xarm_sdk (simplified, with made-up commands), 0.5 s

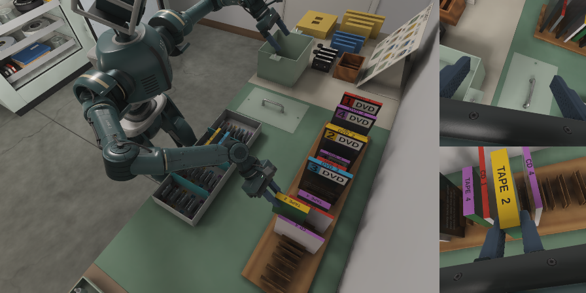R 681 -242 155, 71 -9 -70, -13 -99 0, 21. L 484 381 293, 70 0 -71, -1 -100 0, 110. Base. Camera 715 -613 892, -31 52 -79, 90 43 -7
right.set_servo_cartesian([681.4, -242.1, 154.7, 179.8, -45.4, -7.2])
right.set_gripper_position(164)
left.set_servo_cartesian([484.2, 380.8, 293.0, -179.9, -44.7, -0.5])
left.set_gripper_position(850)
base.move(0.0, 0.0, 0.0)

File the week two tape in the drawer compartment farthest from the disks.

right.set_servo_cartesian([591.2, -258.6, 173.2, 179.8, -45.2, 9.5])
right.set_gripper_position(0)
left.set_servo_cartesian([483.9, 380.5, 293.5, -179.8, -44.7, -0.5])
